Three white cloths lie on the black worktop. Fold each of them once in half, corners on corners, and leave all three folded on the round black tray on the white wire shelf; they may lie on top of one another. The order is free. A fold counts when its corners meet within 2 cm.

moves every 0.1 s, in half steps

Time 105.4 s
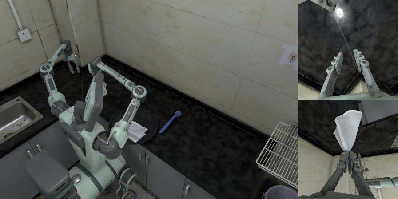C543 R394746591471578556405485471003e477723509 L340784655511599492401511501037e322731576

R411546546492498521500
R444578538489498514500e453544523
R494602522488500504500e492544509
R538612502489502495500 L504500498
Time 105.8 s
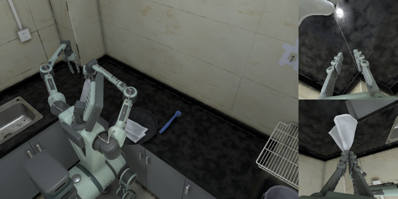C543 R381761599463579548408473473003e466732514 L340784655511599492401511501037e322731576

R562606494485508493500 L520504487500506500500
R569594491483514494500 L541510476502514501500
R573582488480520495500 L562518461505520503500
R576572488477526495500 L581522449506526501500
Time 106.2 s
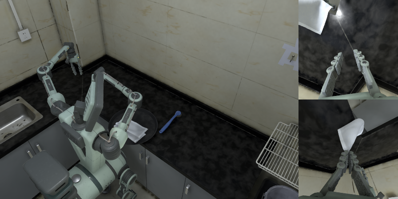C543 R395783597471586541404474485003e474741513 L348787650509599492401509510037e317733573

R580570488477530495500e526512492 L592522442506530501500e478504486
R578570487477532495500 L594524438505532503500
R578566487480532495500 L596526439505532503500
R578566487481532493500 L596528439504532500500
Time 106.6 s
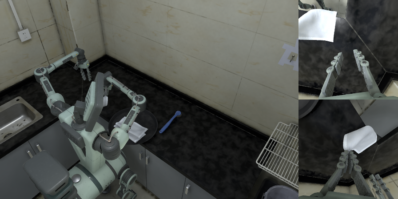C543 R412798594482593532403477512003e480744511 L369792637504600496406505534037e314734571

R578564487484534492500 L597526438503532502500
R578560487486538492500 L597524438503532502500e527484514
R574550487492538490500e520504491 L592524442503530502500
R568540485496538491500 L581522449503528502500
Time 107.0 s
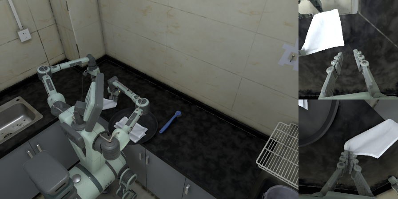C543 R429811591496597525410485541003e484748509 L390798623501600499416502555037e320731574

R554528489500532493500 L563518459502522501500
R542524493501524494500 L546512472500516500500
R521512496500512496500 L525506487500508500500
hold
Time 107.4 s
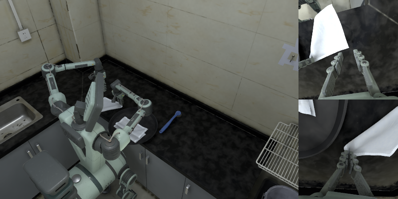C543 R438816589504597526418489556003e488749507 L400800617500600501424499565037e325729577

R500500500
R500500500
R500500500500502500500
hold
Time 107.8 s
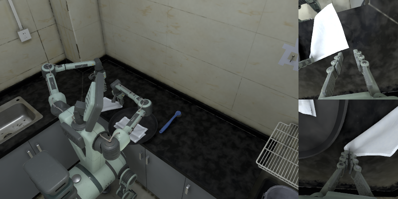C543 R439816589505597525418489557003e488749507 L400800617500600500424500565037e325730577

R500500500500500500500 L500500500
hold
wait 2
L500524496500496500500
L502550492500490500500
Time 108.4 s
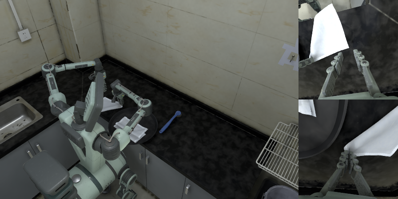C543 R439816589505597526418489557003e488749507 L400802616500600500423500564037e325730577

L502568489500486500500
L503572488500486500500e503528507
L502558489500490500500
L501542494500492500500
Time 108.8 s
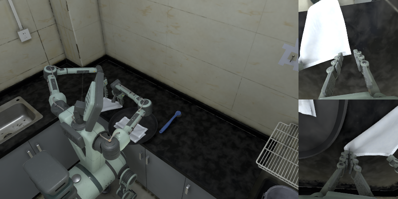C543 R439816589505597525418489557003e488748507 L401817614499600500417500556037e326735579

L501528498
L500522500
L500514500
hold
